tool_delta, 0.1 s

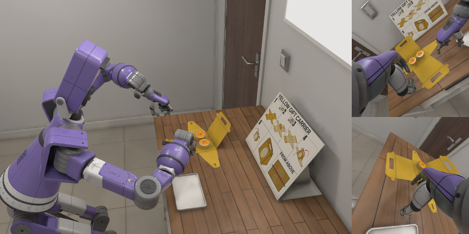R 6 1029 1241, 0 100 0, 24 0 97, 55, tips 15 -1 124, 15 95 125, 7 44 74, -10 41 66. L -107 907 1426, 0 100 0, -100 0 -7, 10, tips 17 -29 106, 17 -65 108, 7 -43 75, -10 -40 66. Base. Camera 1065, -2 54 84, 100 4 0

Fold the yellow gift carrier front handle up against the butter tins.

R498501500500500500501t500499500i500499500m500500499r500500500 L501499502500500500501t500500500i500499500m500500500r500500499
